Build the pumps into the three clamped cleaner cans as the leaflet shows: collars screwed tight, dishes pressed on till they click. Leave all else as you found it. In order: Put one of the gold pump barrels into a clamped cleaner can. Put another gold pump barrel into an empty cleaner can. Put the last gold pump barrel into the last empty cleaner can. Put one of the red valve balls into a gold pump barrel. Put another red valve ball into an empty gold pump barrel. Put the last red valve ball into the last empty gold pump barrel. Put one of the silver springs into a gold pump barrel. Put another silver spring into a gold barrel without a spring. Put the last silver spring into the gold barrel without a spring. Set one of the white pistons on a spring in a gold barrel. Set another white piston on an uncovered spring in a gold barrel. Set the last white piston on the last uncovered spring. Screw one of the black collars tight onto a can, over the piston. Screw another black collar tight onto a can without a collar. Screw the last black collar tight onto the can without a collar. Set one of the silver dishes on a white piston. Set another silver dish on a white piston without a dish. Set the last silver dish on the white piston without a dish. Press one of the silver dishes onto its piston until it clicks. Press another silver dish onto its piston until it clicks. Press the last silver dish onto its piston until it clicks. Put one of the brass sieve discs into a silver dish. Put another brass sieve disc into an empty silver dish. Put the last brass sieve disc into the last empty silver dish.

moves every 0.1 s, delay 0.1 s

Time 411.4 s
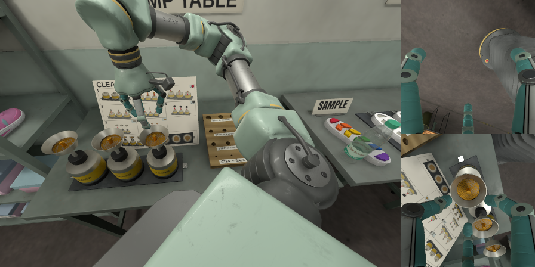C547 R462568334500600500427500432062t500461647i534520646m466519647e519534366 L386593203500600500536500593142t500582647i571459647m429459647e393547134 E450548

hold
hold
hold
hold
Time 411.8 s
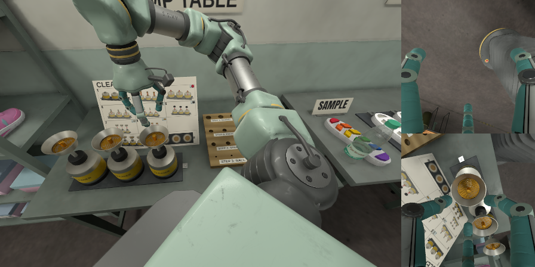C547 R462567334501600500427500432061t500462647i533519646m467519647e519533365 L386593203500600500536500593142t500582647i571459647m429459647e393547134 E450548

hold
hold
hold
hold
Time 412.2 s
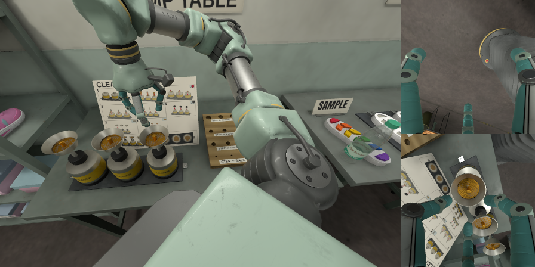C547 R462567334501600500427500432061t500462647i533519646m467519647e519533365 L386593203500600500536500593142t500582647i571459647m429459647e393547134 E450548

done
